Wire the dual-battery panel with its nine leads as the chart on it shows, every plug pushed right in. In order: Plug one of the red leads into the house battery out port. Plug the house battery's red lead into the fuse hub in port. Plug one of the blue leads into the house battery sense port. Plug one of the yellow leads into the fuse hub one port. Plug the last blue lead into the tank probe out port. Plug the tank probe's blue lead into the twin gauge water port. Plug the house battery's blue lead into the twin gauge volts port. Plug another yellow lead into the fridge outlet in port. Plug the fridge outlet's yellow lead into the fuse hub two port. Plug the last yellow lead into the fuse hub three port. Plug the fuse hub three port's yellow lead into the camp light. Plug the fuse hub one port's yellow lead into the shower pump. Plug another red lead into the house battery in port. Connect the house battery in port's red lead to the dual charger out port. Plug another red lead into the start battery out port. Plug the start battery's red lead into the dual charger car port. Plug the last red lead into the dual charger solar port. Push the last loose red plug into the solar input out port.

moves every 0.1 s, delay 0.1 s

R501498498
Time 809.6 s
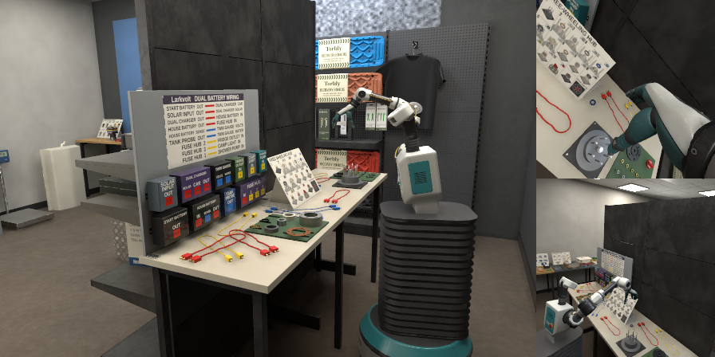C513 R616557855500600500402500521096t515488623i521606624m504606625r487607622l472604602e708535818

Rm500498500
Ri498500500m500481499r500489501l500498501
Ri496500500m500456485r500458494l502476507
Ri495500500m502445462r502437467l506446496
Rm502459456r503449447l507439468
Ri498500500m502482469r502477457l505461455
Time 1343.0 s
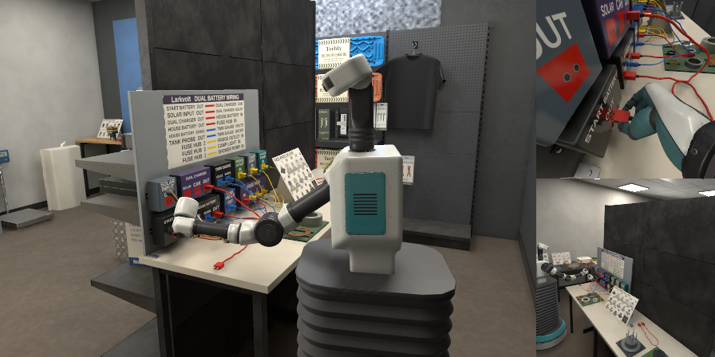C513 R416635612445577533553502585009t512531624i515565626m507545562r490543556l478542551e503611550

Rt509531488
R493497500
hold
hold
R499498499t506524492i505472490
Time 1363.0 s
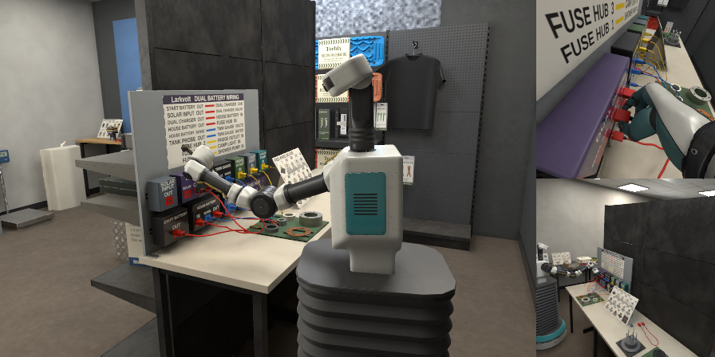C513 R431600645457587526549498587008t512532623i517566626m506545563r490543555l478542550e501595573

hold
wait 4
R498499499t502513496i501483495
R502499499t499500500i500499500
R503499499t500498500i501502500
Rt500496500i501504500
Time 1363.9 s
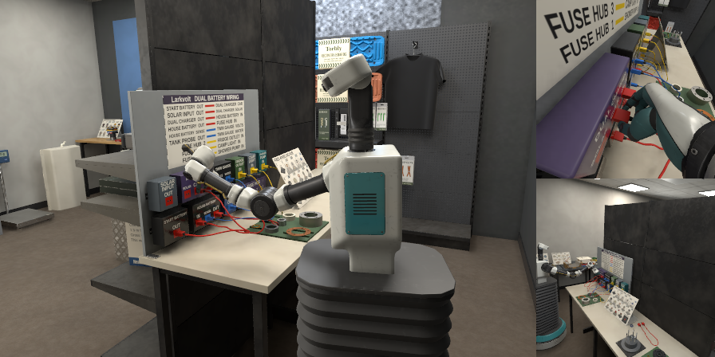C513 R431600645457586526548498588011t512530623i516567626m506545563r490543555l478542550e501596573

Rt501491500i501507499m500499503r500499502l500499502
Rt502491501i499507499m500500506r500498506
Ri498503500m500500506r500499504l500499504
Rm500500506r500497504l501498506
Rt501499500m500499505r500499505l501499503
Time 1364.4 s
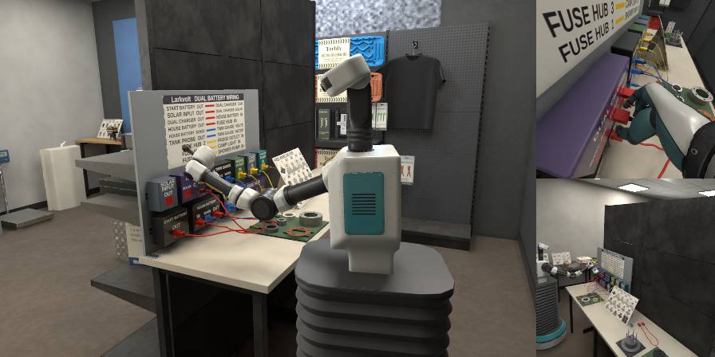C513 R432601645456586525548498588024t514521624i516575626m506544569r490541560l478541554e502597574

Ri500499500m500499504l500500502
Rt501500500m500500502r500501503l500500502
R504497497m500500501r500500502
R509495494
R514490491m500500501r500500501
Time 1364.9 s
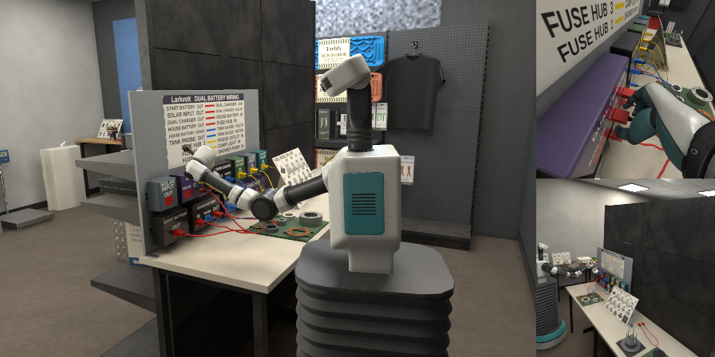C513 R432600645456586525548498588023t515520624i515574626m506543574r490540565l478540558e502597574

R517483489l501499501
R519477489
R519475488
R518476492498497499500
R516479499495493498500
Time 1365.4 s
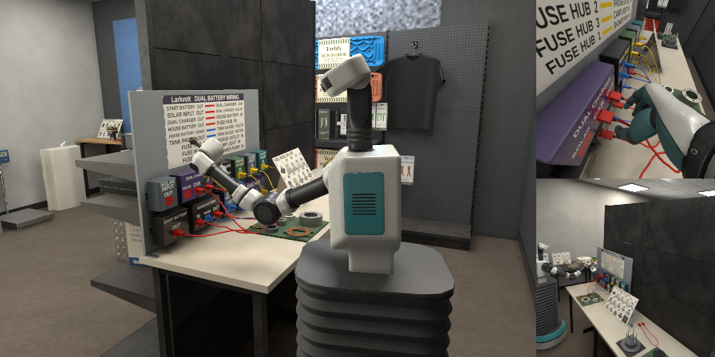C513 R440592640456586525548498588023t515520624i515574626m506543574r490540566l479539559e504600574

R514484510491486497500
R510492519488480495500
R510493526487475496500
R512488528487472497500
R517478527490471500500
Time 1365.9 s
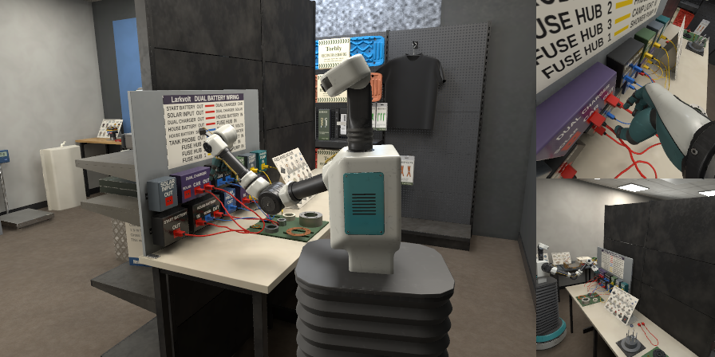C513 R446587647459591497520512597023t515520624i515574626m506543574r490540566l479539559e508595586

R520467524493471503500
R521462520496472506500
R520460515498475507500
R517466510499480507500
R512474506500486506500
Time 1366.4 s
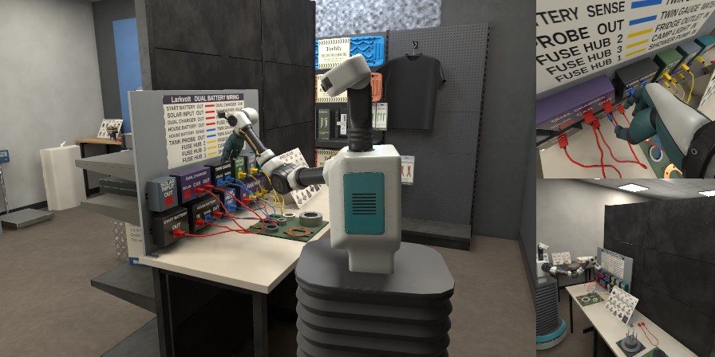C513 R455572657461587470474521594023t515520624i515574626m506543574r490540566l479539559e520581604

R508483503500491504500
R504491501
hold
hold
hold
hold
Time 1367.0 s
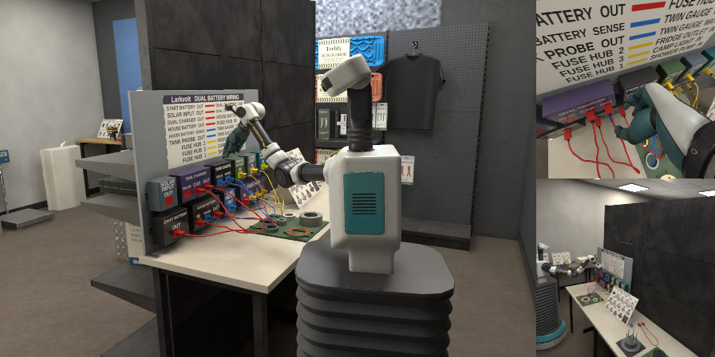C513 R457567659461585465463520591023t515520624i515574626m506543574r490540566l479539559e523576608

B500499500
B499497500
B498495500
B498493500
B498491500
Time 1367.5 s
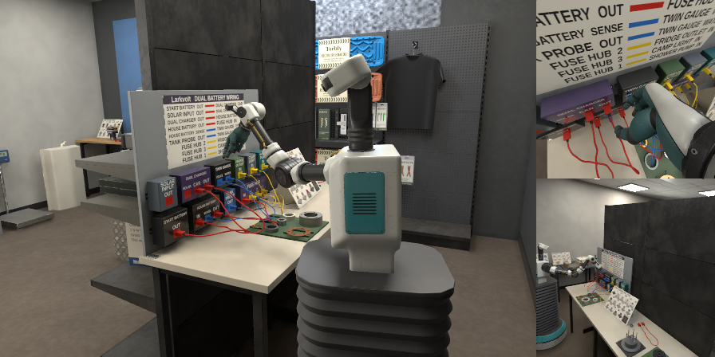C513 R458567660461585466463520591023t515520624i515574626m506543574r490540566l479539559e524576609

B497488500
B496486500
B496484500
B495483500
B494481500
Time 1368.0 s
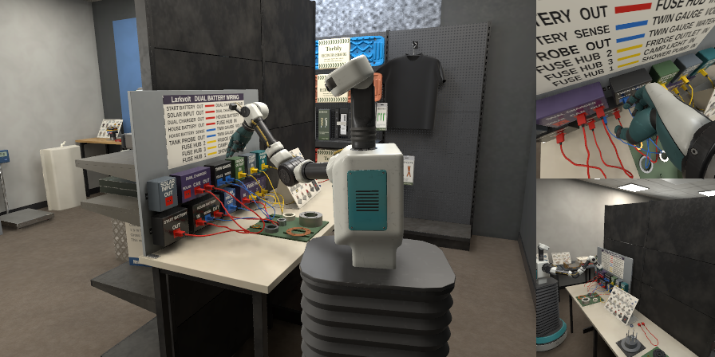C513 R461567667461585466463520591023t515520624i515574626m506543574r490540566l479539559e527576615

B494478500
B494476500
B493475500
B492473501
B492471501
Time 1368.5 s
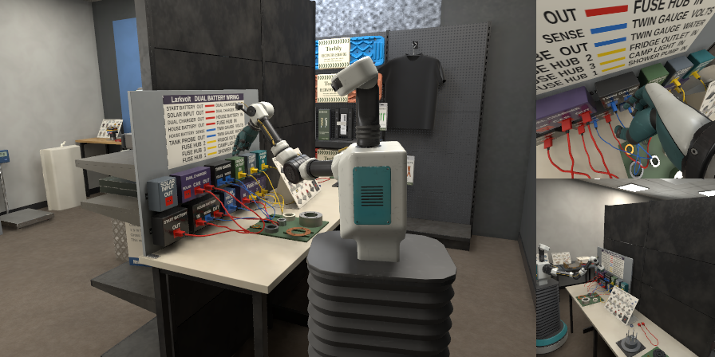C513 R467567678461585465463520591023t515520624i515574626m506543574r490540566l479539559e533576626

B492469500
B491467500
B490466500
B490465500
B490464500
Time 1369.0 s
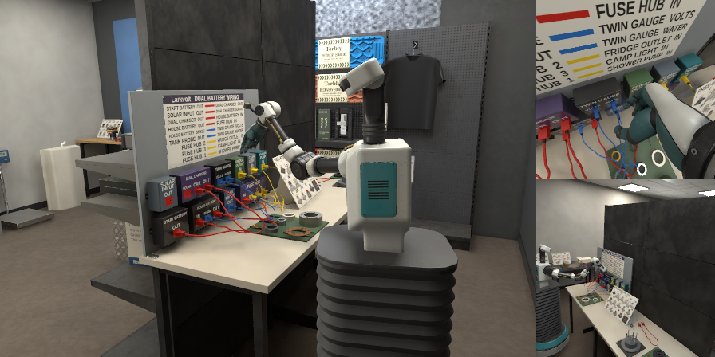C513 R475567693461585465463520591023t515520624i515574626m506543574r490540566l479539559e541576641

B490462500
B489460500
B488458500
B488458500
B488457500
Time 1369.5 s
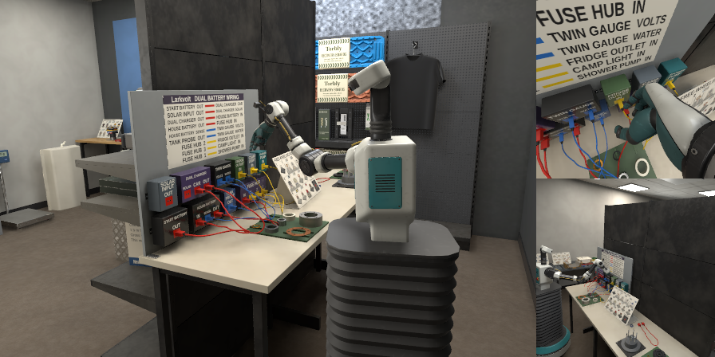C513 R485567713461585465463520591023t515520624i515574626m506543574r490540566l479539559e550576660

B488455500
B488455501
B488454501
B487453500
B486452500
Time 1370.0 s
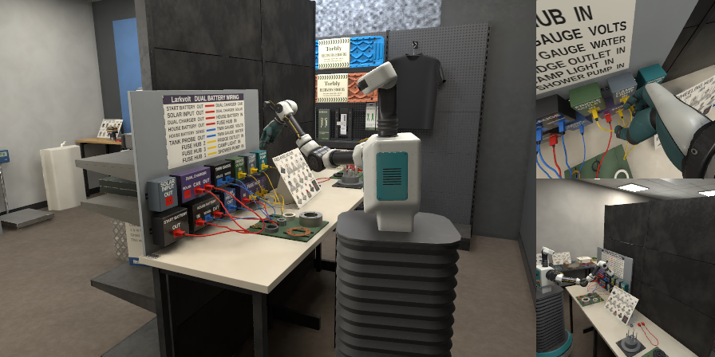C513 R496567734461585465463520591023t515520624i515574626m506543574r490540566l479539559e561576681

B486451500
B487451500
B487451500
B486451500
B486450501
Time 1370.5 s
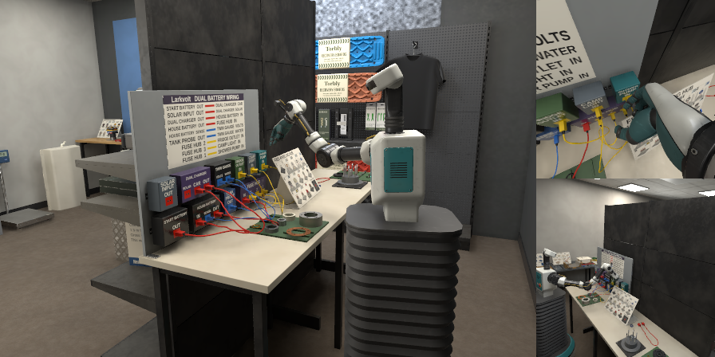C513 R508567758461585465463520591023t515520624i515574626m506543574r490540566l479539559e574576705

B486449501
B486450500
B486450500
B486450500
B486451500
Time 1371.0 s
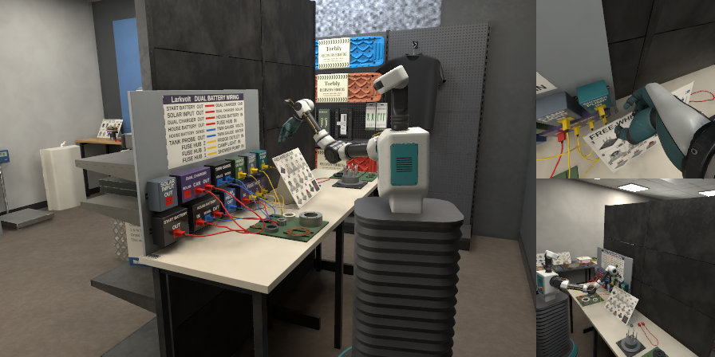C513 R521567783461585465463520591023t515520624i515574626m506543574r490540566l479539559e586576730

B486451500
B487451500
B487451500
B487452500
B487452501
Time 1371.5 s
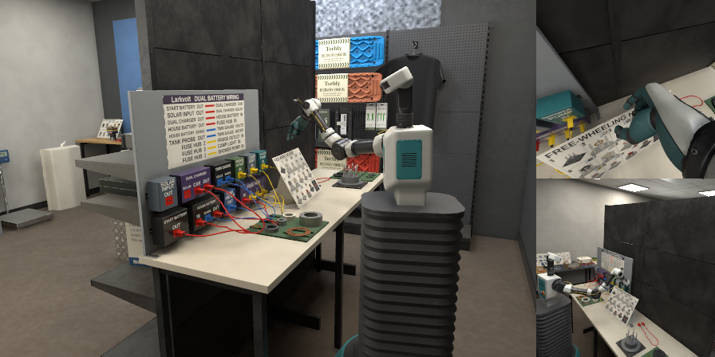C513 R533567807461585465463520591023t515520624i515574626m506543574r490540566l479539559e599576753

B487453501
B487454500
B487455500
B488455500
B488457500
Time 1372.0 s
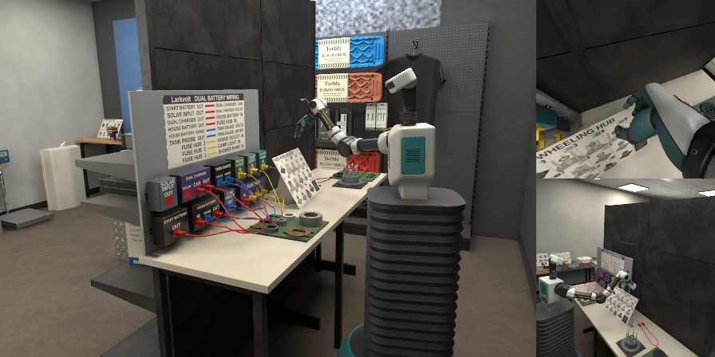C513 R545567829461585465463520591023t515520624i515574626m506543574r490540566l479539559e610576776

B488459500
B489460500
B489461500
B490462500
B490463501
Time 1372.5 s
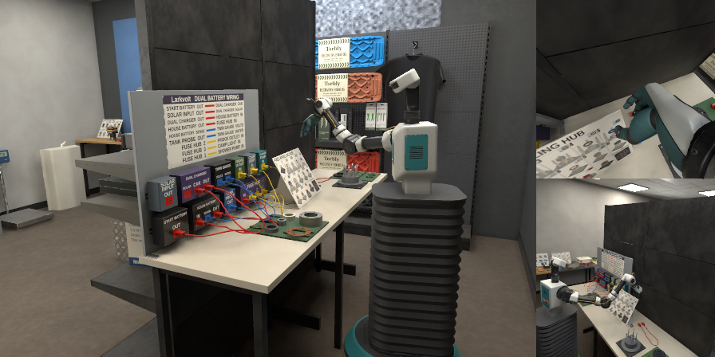C513 R555567849461585465463520591023t515520624i515574626m506543574r490540566l479539559e621576796

B490465500
B490467500
B491469500
B492470500
B493472500
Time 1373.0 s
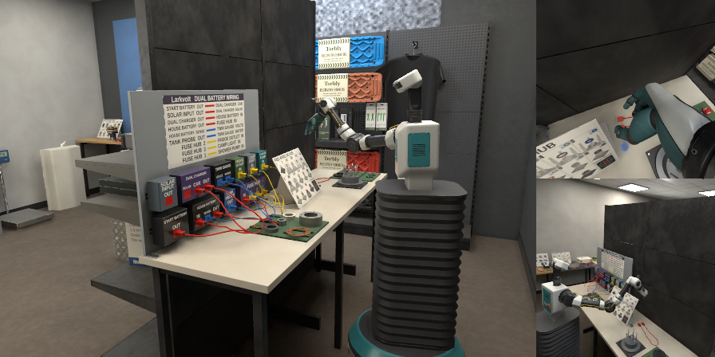C513 R564567865461585465463520591023t515520624i515574626m506543574r490540566l479539559e630576813

B493473500
B493475501
B493477500
B494479500
B495481500
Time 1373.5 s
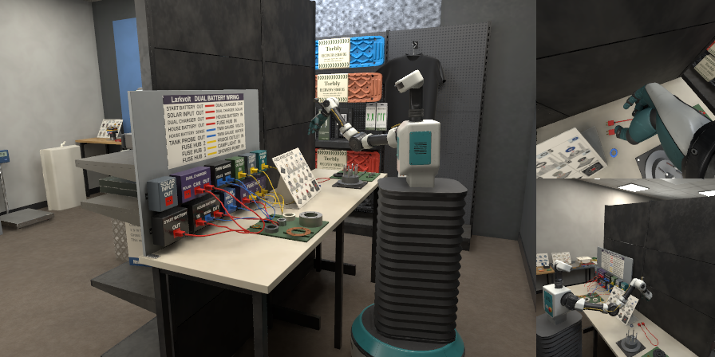C513 R570567878461585465463520591023t515520624i515574626m506543574r490540566l479539559e636576826

B496483500
B496485500
B496487500
B497489500
B498491500
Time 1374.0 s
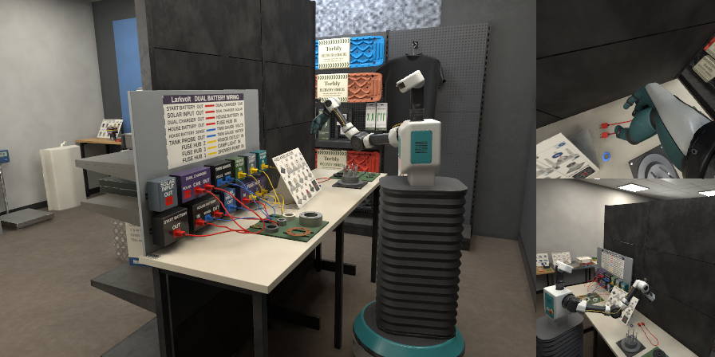C513 R574567885461585465463520591023t515520624i515574626m506543574r490540566l479539559e640576834

R501498498 B498494500
B499496500
hold
hold
hold
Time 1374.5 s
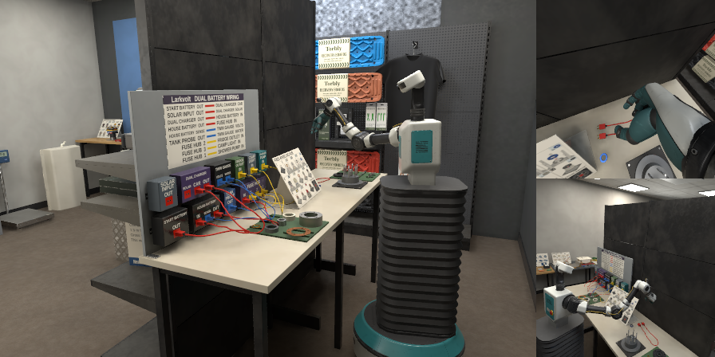C513 R575567887461585465463520591023t515520624i515574626m506543574r490540566l479539559e641576837

hold
hold
R499506499500497500500
R495515499500493500500
R490529500500488500500
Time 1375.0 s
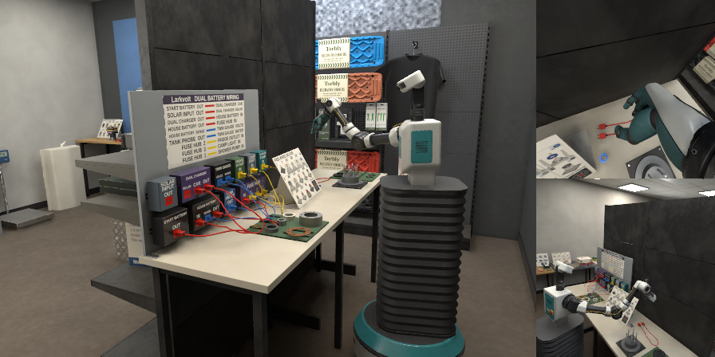C513 R574569887462585464461520590023t515520624i515574626m506543574r490540566l479539559e642577837

R486539501499485501500
R484551500499482502500
R483559499499481505500
R484564499499482507500
R486565498498485510500
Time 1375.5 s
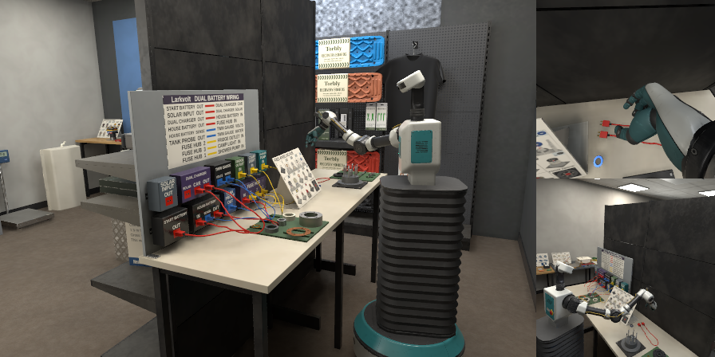C513 R567592887471583453437520575023t515520624i515574626m506543574r490540566l479539559e645583837

R488565497499488512500
R490565496499491513500
R492559496499495513500
R494551496499498512500
R496538496500500509500
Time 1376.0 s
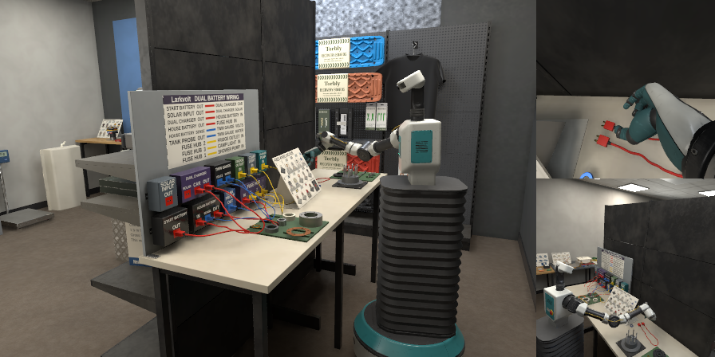C513 R561623886464576445422508562023t515520624i515574626m506543574r490540566l479539559e650592836

R498525497500501506500
R500513497
hold
R501499498501500501500
R501497498
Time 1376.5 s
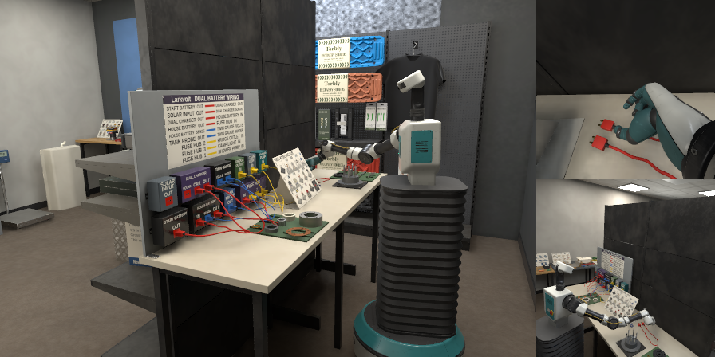C513 R560633885458573445422503563023t515520624i515574626m506543574r490540566l479539559e652597835

hold
hold
R497504491
R492511485
R488516480501501500500
R487516480
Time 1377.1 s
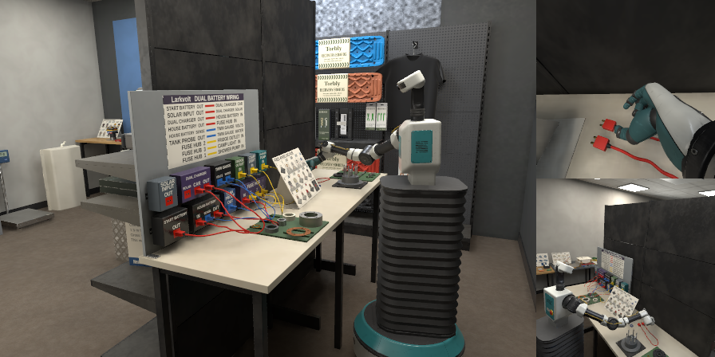C513 R558635883458573446422502563023t515520624i515574626m506543574r490540566l479539559e652599834

R488515480501501501500
R489516482501501501500
R493516488
R498517493
R501513498
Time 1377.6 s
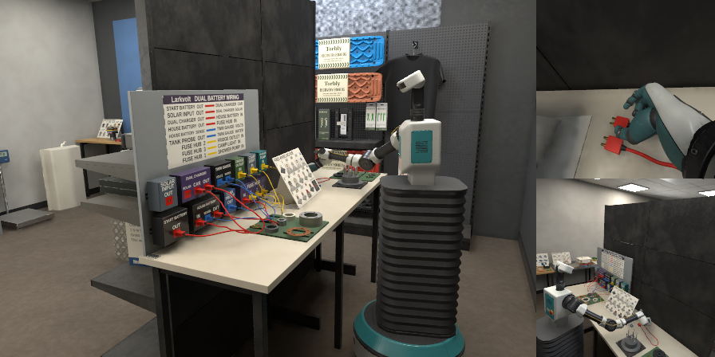C513 R552644875457573448423500564023t515520624i515574626m506543574r490540566l479539559e651605829

R501510498
R501506499
R501504498
hold
R501499498
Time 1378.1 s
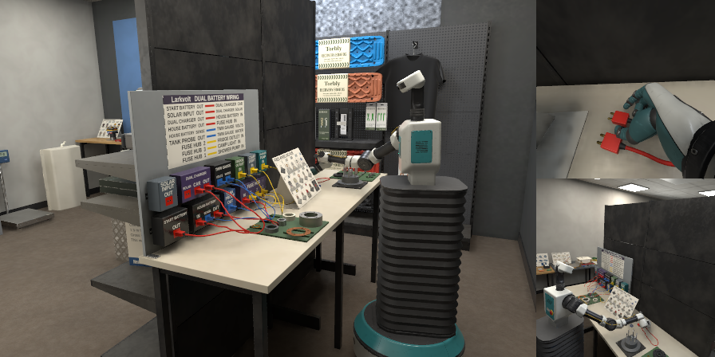C513 R552650875456573448423500564023t515520624i515574626m506543574r490540566l479539559e649605828

Rt500499501
hold
Rt500499500
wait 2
R502497497
hold
R502497498
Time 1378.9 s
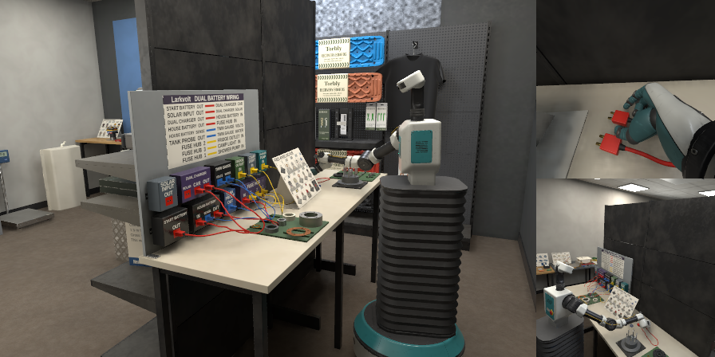C513 R552650875456573448423500564024t515520624i515574626m506543574r490540566l479539559e649605828

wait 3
Rt500505500i500494500
hold
Ri500494500
Rt500504500i500494499
Ri500494500
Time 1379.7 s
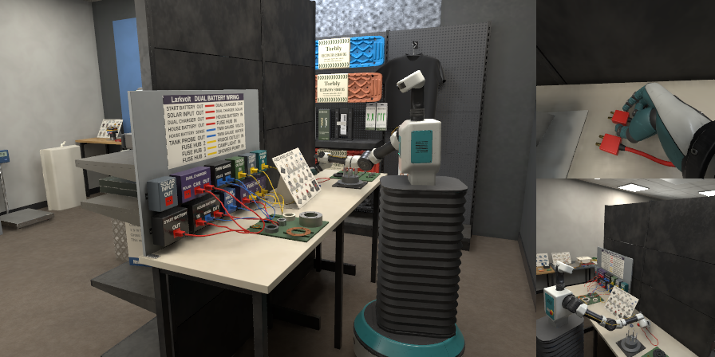C513 R552650875456573448423500564017t515524624i515568626m506543574r490540566l479539559e649605828

Rt500504500i500494500
Rt500499500i499500500
Rt500511497i501490496m500500499r500500499l500500499
Rt502523493i504479491m500500497r500500497l500500497
Rt503531488i505472487l501500497
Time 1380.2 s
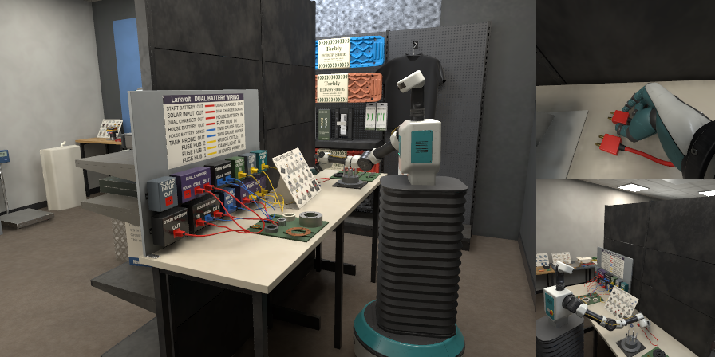C513 R552650875456573448423500564012t515526624i515564625m506543574r490540566l479539559e649605828

Rt503530489i505473488m500500497r500500497
R501496498m500500497r500500497l501501498
R502493498t504529489m500500497l500500498
R502489498m500500497r500500497l500500498
R502485499m500500497r500500497l500500498
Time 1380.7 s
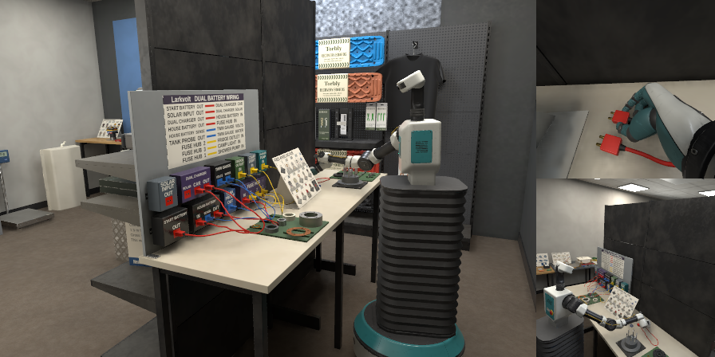C513 R552650875456573448423500564010t514528624i515562625m506544569r490540561l479540555e649605828

R501482499
R501480499m500500497r500501497l500501498
R501481498
R501487498
Rm500501498r500501499l500501499
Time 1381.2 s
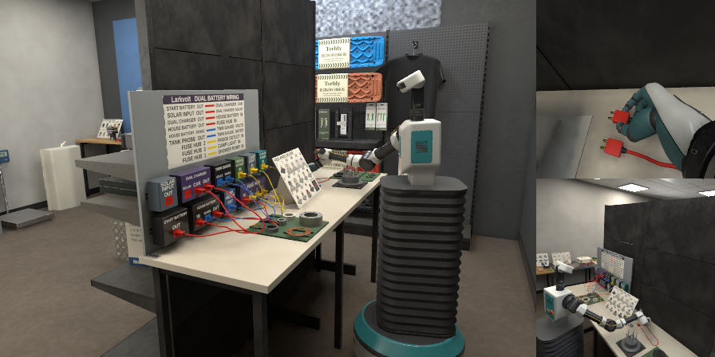C513 R552642875456573448423500564010t515528624i515562625m507544565r490540557l479540552e651605829

hold
hold
R501497498r499501499
R501493498
R501485498
R503475500500500498500
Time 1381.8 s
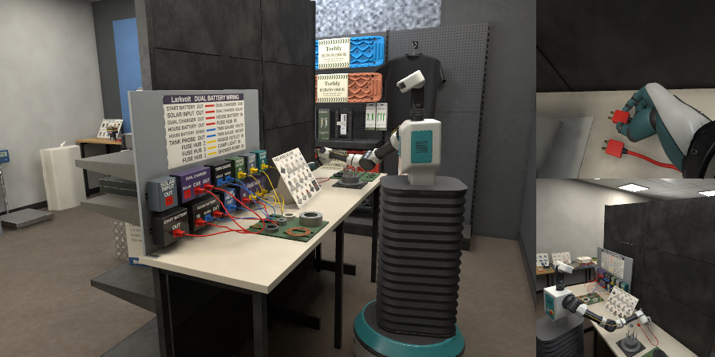C513 R552641875456573448423500564010t515528624i515562625m507545563r490542556l478541551e652605829

R505464502499500496500
R509455507498501492500
R514447512497502488500
R518441515496504485500
R519438514494506484500
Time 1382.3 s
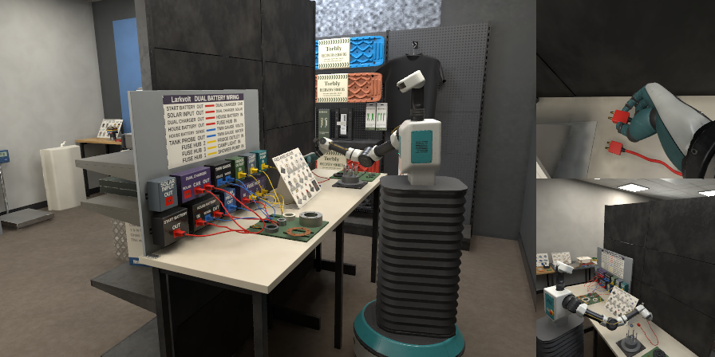C513 R555624878463576446425509565010t515528624i515562625m507545563r490542556l478541551e650599833

R518437512493508485500
R517437510493510487500
R516437508494512489500
R515436507495513491500
R513435505496513493500
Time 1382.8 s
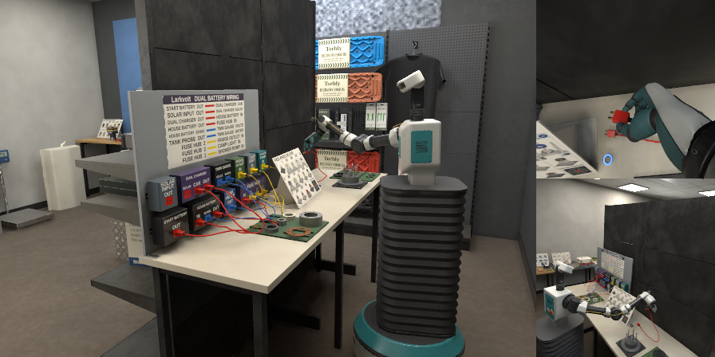C513 R564595885472577443440532573010t515528624i515562625m507545563r490542556l478541551e640579835

R512435504498514495500
R510436503499515497500
R509435503501515499500
R508434502503514501500
R507435501506513502500
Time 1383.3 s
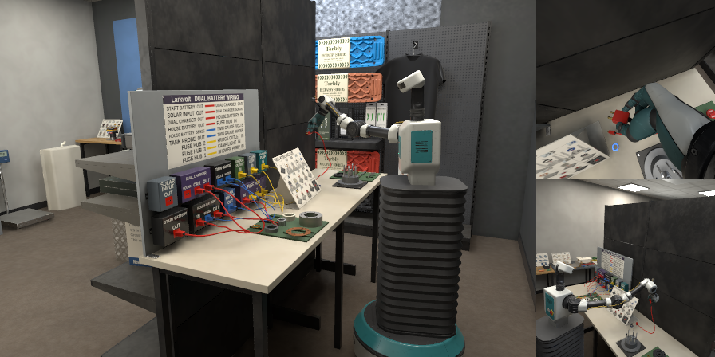C513 R568564889464577448461539584010t515528624i515562625m507545563r490542556l478541551e633555832

R506434500508513503500
R506434499510512503500
R506435497511511503500
R506435496513510504500
R506435494514508505500t505529489r500501500
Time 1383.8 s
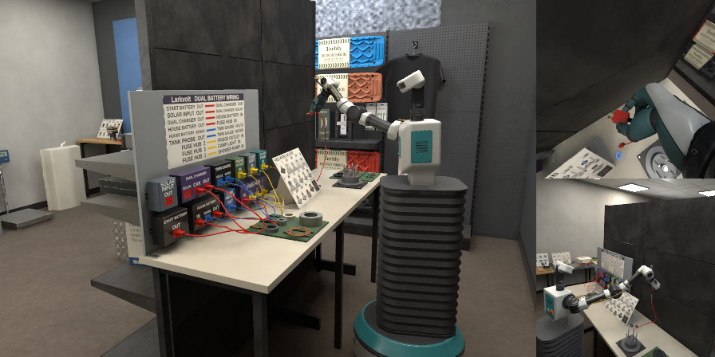C513 R570533891452581467479526594010t515528624i515562625m507545563r490542556l478541551e632534825

R507436493514507506500
R509436491514507506500
R510436489514506507500
R511436487514505507500
R512437485514505507500
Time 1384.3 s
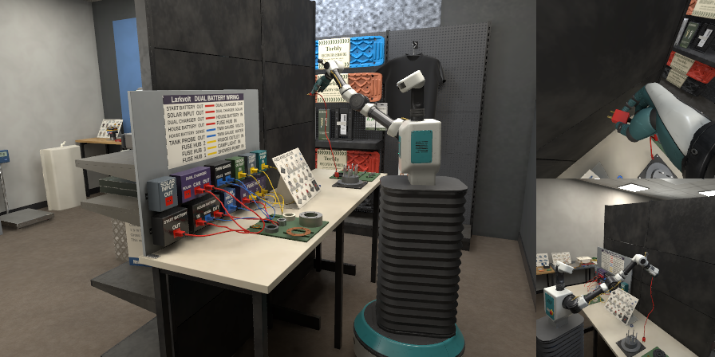C513 R573502889441580492489502599011t516528624i515562625m507545563r490543556l478541551e633518817

R513438484514505507500
R514439482514504508500
R515440482513503509500
R516441481513503510500
R516444481513503510500
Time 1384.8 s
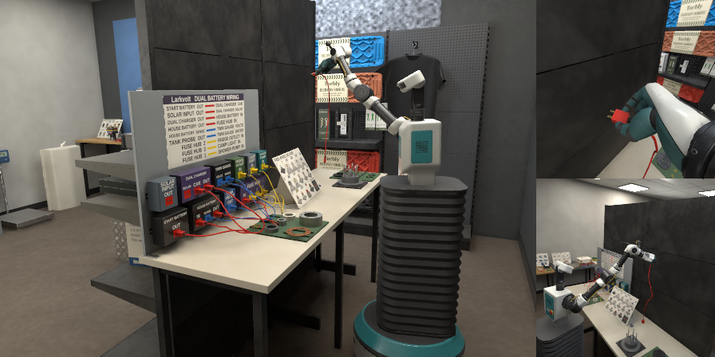C513 R579472883431571514498478598011t517528624i515562625m507545563r490543556l478541551e637506808

R516447481512503510500
R515452482511502509500
R515457483510501508500
R514462484509501507500
R513466485508501506500t501530489
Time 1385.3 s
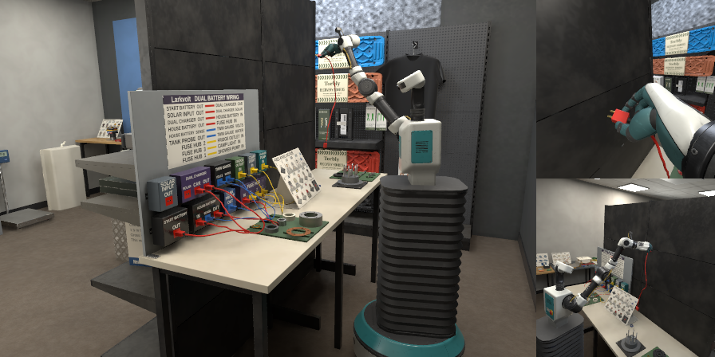C513 R586447876422555529506460592011t517528624i515562625m507545563r490543556l478541551e641499802

R511472486506501505500
R510477488505501505500
R508482490504501504500
R508483491504501504500
R506486493
